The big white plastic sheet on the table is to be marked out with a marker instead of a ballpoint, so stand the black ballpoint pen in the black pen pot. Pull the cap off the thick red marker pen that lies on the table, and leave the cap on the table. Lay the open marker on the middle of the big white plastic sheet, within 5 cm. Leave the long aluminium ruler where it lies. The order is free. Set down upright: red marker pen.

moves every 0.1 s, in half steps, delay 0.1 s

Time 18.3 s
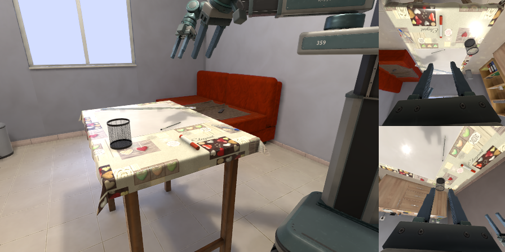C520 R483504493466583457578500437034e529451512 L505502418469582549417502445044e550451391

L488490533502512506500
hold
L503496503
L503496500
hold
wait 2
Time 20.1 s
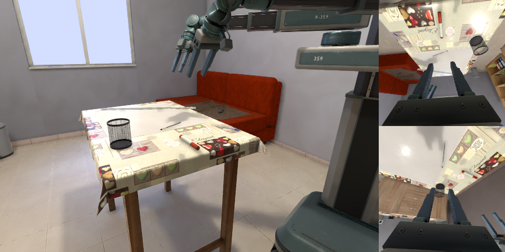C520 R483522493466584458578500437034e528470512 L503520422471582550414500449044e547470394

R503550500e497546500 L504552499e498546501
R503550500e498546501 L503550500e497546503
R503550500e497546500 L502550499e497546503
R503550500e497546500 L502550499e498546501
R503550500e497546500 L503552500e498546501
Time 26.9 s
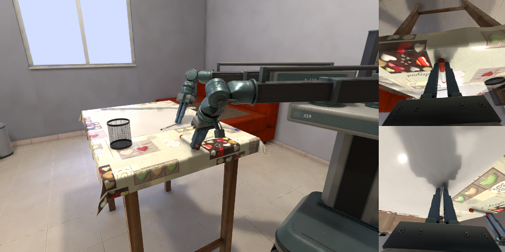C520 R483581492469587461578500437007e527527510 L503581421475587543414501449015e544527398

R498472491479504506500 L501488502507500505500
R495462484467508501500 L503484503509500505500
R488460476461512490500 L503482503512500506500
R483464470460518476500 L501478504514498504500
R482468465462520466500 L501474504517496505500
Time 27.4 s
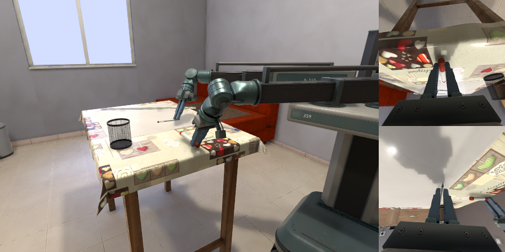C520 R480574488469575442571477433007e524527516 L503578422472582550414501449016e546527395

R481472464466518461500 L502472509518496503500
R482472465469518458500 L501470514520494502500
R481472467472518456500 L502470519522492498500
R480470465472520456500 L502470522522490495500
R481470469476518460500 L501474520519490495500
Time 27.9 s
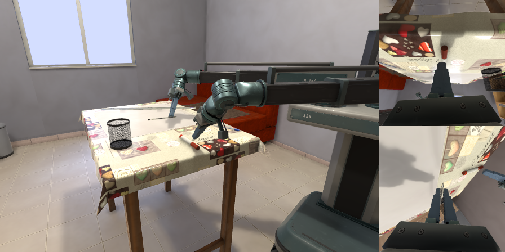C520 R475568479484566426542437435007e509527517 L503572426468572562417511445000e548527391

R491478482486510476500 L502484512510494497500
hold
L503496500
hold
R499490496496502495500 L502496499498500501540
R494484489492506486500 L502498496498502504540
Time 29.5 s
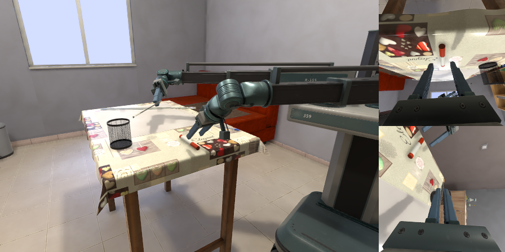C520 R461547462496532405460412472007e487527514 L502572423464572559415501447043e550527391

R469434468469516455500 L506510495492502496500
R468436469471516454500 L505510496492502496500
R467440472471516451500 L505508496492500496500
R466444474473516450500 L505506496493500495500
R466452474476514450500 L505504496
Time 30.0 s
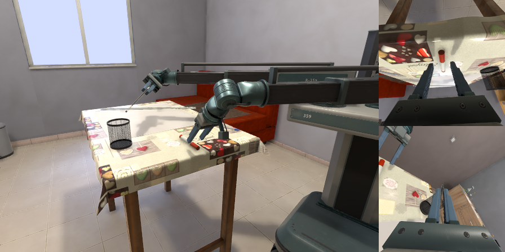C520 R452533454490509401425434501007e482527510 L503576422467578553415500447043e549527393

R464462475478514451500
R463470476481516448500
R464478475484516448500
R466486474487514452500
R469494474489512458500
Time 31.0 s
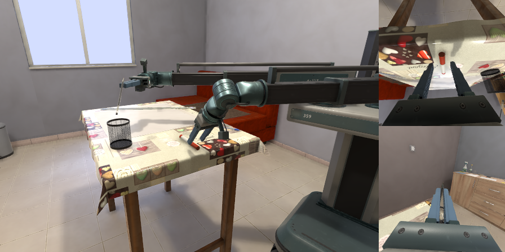C520 R435528442471501404404500529007e478527498 L503576422468579553415500448043e549527393

R503496500500500500500
hold
R503494500500500500500
R502504496504500499500 L503498500497500500500
R499520486510500497500 L502504499493500498500
R496536475519500495500 L502508499492502496500
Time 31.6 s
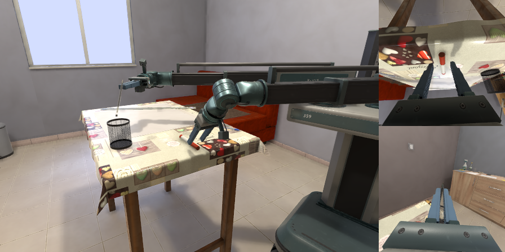C520 R435531441471505404404500529007e478527497 L503577422468580551415500448043e548527394

R493550469525500493500 L500510497489502493500
R492556465527500492500 L503512497489500493500
R492558465529500492500 L503512497489500493500
R493556469528500493500 L503510497491502495500
R496548473525500493500 L502504499492500496500
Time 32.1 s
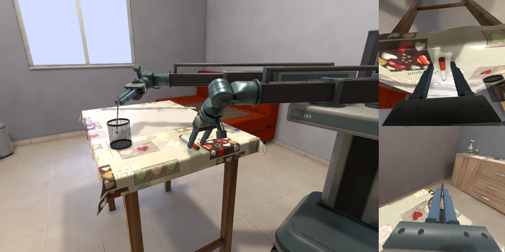C520 R432545433472529408404500529007e475527487 L503581421474586544414500449043e545527397

R497538480521500494500 L502500499
R499528486517500496500 L503498500497500500500
R500516490512500498500
R502504496
hold
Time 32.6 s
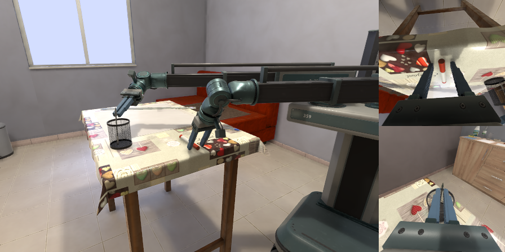C520 R431553429474541413404500529007e473527482 L503582421474587542414500449043e545527398

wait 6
R503492500500500500537 L502494499500500500460
L502494499500500500460
L502494499500500500460
hold
L503496500500500500460
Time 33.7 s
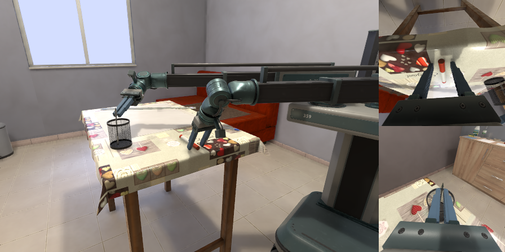C520 R431553429474541413404500529011e473526482 L503581421474587542414500449034e545526398

hold
hold
hold
hold
hold
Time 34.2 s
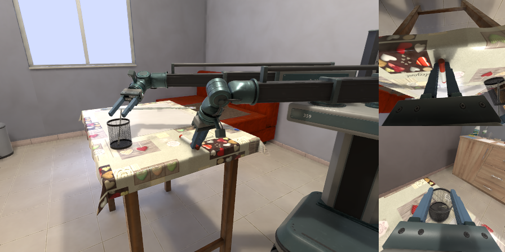C520 R432553429474541413404500529044e473526482 L503581421475587542414500449015e545526398

hold
R506476508491500505500 L500484503511498504500
R514458517484500513500 L498470507523496507500
R529454533487502526500 L496454508533490506500
R544462545496504537500 L493444513542482505500
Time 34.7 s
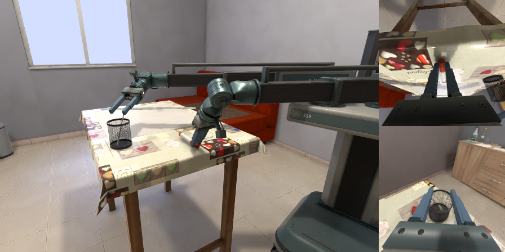C520 R433548432471533410404496529044e478527486 L502578422471582550415503447015e547527393

R553478553508508545500 L491436520547478498500
R555492556518510547500 L489434524549476491500
R553496553523510548500 L487432528550476486500
R551494554526510548500 L487428528552478481500
R549492551529512549500 L481430528551478480500
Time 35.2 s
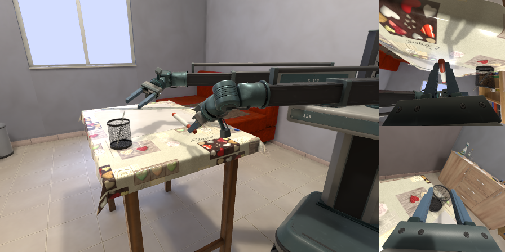C520 R446545445453529417416456532044e503527494 L499563428463557573429533438015e548527387

R546490551530512547500 L476436524546478478500
R547490552532512546500 L466448528540476470500
R547488549534512545500 L457462529535478464500
R550486550535512544500 L455474536531480459500
R550482552535512544500 L459478545529484456500
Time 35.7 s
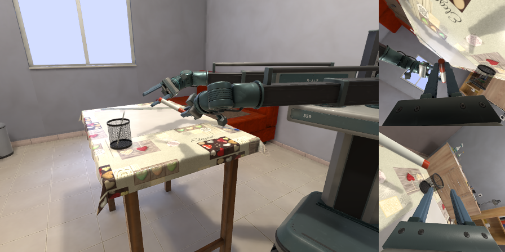C520 R458544458433527431446418521044e527527497 L490551435459538583455571445015e540527389

R551476557535512544500 L472476561531492455500
R551472557534512542500 L485472571530500458500
R551472554535512541500 L502470576528506467500
R548474544536514538500 L514468568526510474500
R534488511539512530500 L521468558521514481500
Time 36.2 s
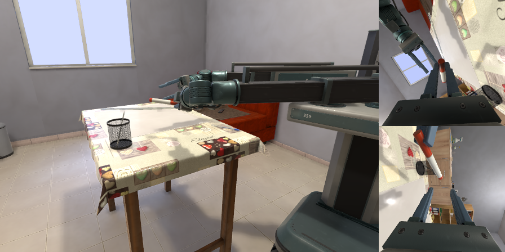C520 R471539472418519447481402495044e549527500 L485545452469530590487593465015e530527399

R515502477538508518500 L519472543516512487500
R499512454531504506500 L513480523508508494500
R493514449521502501500
R491512453514502499500 L503494500
R494510467509500498500
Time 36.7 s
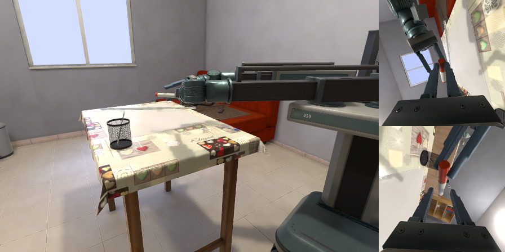C520 R472541465413522456491405470044e551526488 L488541460478523595492596475015e528526403

R498504481
hold
hold
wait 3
L504494499
hold
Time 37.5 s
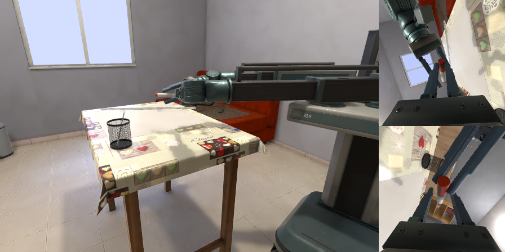C520 R471542462413525457490406467044e551526486 L488541460478523595492596475015e528526402

hold
hold
R505496506500500500460
R506496513500500500460
R504496512500500500460
hold
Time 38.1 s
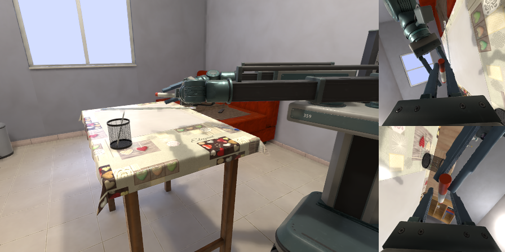C520 R472542463413525457490406467044e551526487 L488541459478523595492596475015e528526402

R503496500500500500460
R503496500500500500473
L503494500
L503494500501500502500
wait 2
R500494500 L506494498
R497494500 L509494498
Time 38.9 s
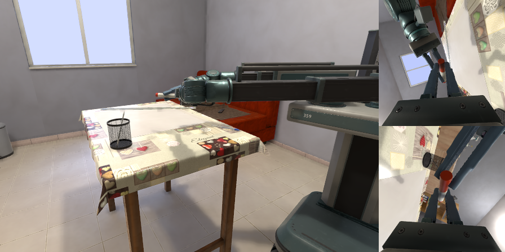C520 R472542464413525457490406467016e551526488 L488541460478523595492596475015e528526403

R493494503 L513494497
R488494504501502502500 L517494496
R482494507 L523494494
R484496503 L519496492
R487496503 L517498496
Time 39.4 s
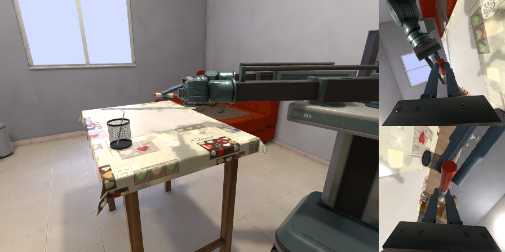C520 R469542464413525457490406467016e548526488 L491541459478523595492597475015e531526402

R488494504498500501500 L517498496
R488494504 L519496495
R489494509 L517496492
R495492522494500499500 L508494481
R499488540488500497500 L501496469500498500500
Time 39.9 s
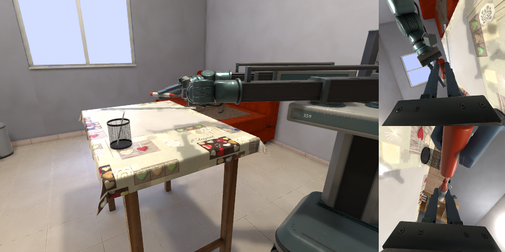C520 R465542467413524457490406469016e545526490 L495541456478523595492597475015e534526400

R494494556480502491500 L496510463494496505500
R485504564472504481500 L498528466482494512500
R475516564467508472500 L500544477471492518500
R468526559467508465500 L504554489465492520500
R467530558467508462500 L504556492461492521500
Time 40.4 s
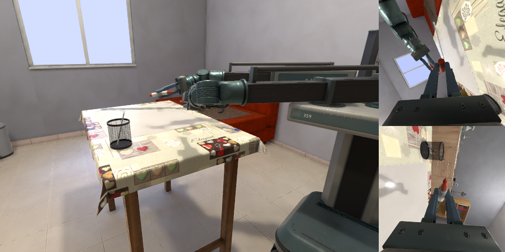C520 R460545482416529454471405493016e537526504 L494550449470536588484589458015e538526397

R467530558467508462500 L504556489459492523500
R468528559467510462500 L503552485459490523500
R469526561466510461500 L502548480458490521500
R470524562466510461500 L501544479459492520500
R471524559469510461500 L501540482458494518500
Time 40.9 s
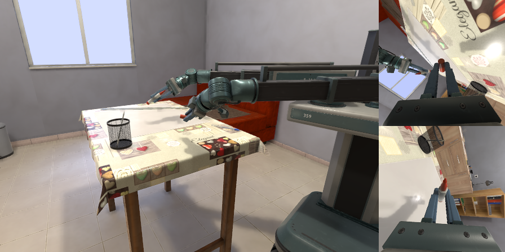C520 R451553498424542450441423524016e523526521 L494563445455558568473564428015e548526405

R471526557470510460500 L502536483458494518500
R470524555469510458500 L503532482457496517500
R470522555469510458500 L505526481457496517500
R471518554470510460500 L505522481457494514500
R473512555470510460500 L508520478458494511500
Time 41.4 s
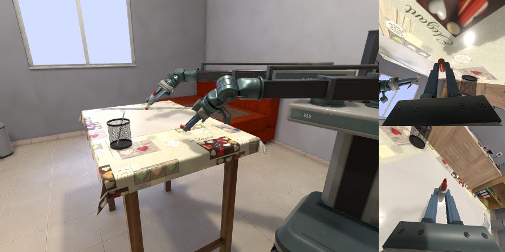C520 R443560513437553443422458547016e506526538 L494572440443571541469528409015e556526415

R474506554469510461500 L507518479461496506500
R474506551474510462500 L506522482465498498500
R478512543481510464500 L504526486471500490500
R483522529495508468500 L504526492479500483500
R488528517504504473500 L504522492486500483500
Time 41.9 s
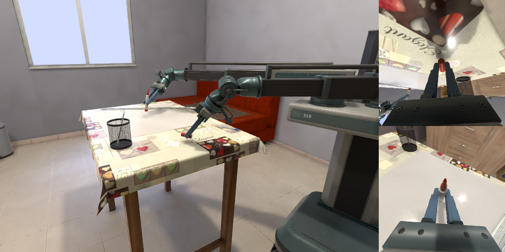C520 R437564524450559437420495559016e491527552 L495578436445582518471502404015e555527424

R492528506511502481500 L505516496490500485500
R496520501511502488500 L503512497494500487500
R502510499508500494500 L503504500
R502500499503500497500
hold
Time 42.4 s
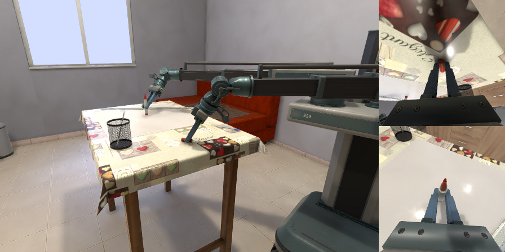C520 R436570525456568442420500560016e486527551 L495581436453587514471500404015e551527426

hold
R503494500
hold
L503496500500500500529
R502498499502500499500
R502500499
R502500499503500497500
R502500499
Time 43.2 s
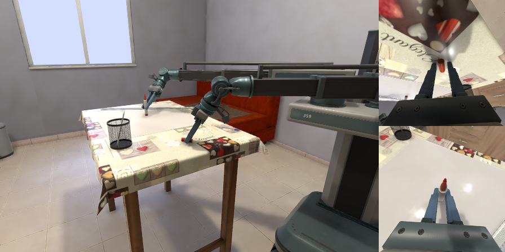C520 R435571525457569442420500560016e485527550 L495581436453587514471500404042e551527426

R502498499503500497500
R502498499
R502498499504500499500
R502500499
R502500499503500497500
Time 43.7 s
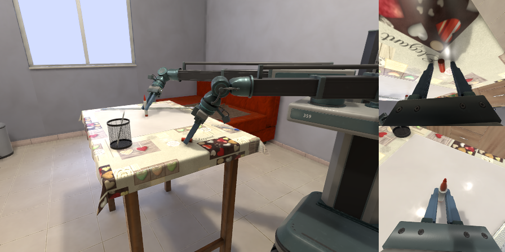C520 R435572525458572444420500560016e484527549 L495581436453587514471500404044e551527426

R502498499
R503494500500500500500
R503496500
hold
hold
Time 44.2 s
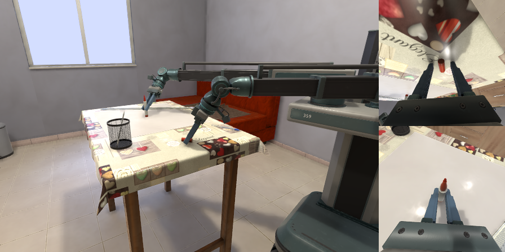C520 R435572525458572445420500560016e484527548 L495581436453587514471500404044e551527426

hold
hold
R502496499500500500540
R502496499502500499540
R502496499502500499540
R502496499500500500540
R502496499500500500540
R503494500500500500527
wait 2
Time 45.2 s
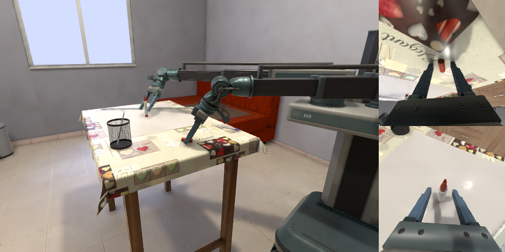C520 R435573525458572445420500560058e484527548 L495581436453587514471500404044e551527426

R504492502498500501500 L503494500501500502500
R509482508494500505500 L503486500502500509500
R515470519486500508500 L506474501507502518500
R524458530482500512500 L511462501508502527500
R530448537478500515500 L514452499511500532500
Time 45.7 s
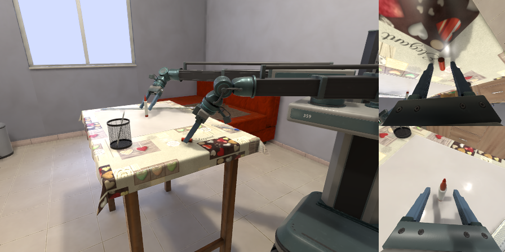C520 R437569527456567441420500560060e488527554 L496579436446582517470501405044e557527424

R535446544478500518500 L516446497512500534500
R536446548480500516500 L519442495510500535500
R534452545481500515500 L521444491509500531500
R530460540486500511500 L521450491508498527500
R527468530489500509500 L518460491506498521500
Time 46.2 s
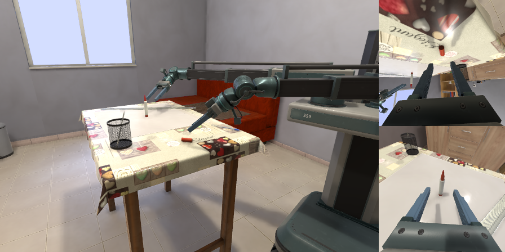C520 R445558538448549430420500560060e500527569 L500566435425562524470500405044e574527419

R520476522492500506500 L516468495503498516500
R513484513
hold
L500496500
hold
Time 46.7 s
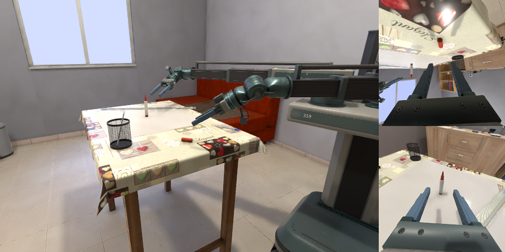C520 R449555543446544428420500560060e503527573 L502561434420555524471499404044e578527419

hold
hold
hold
hold
hold
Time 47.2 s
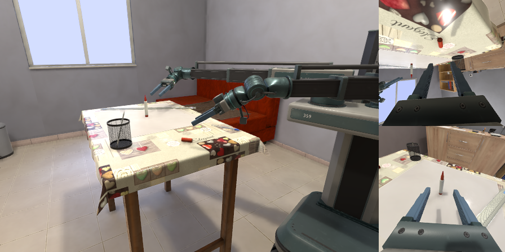C520 R449555543446544428420500560060e503527573 L502561434420555524471499404044e578527419

hold
hold
hold
hold
hold
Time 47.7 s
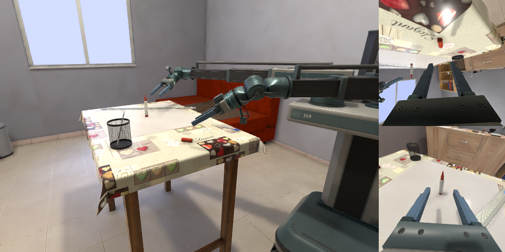C520 R449555543446544428420500560060e503527573 L502561434420555524471499404044e578527419

hold
hold
hold
hold
hold
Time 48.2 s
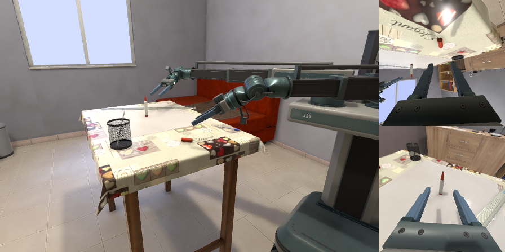C520 R449555543446544428420500560060e503527573 L502561434420555524471499404044e578527419

done
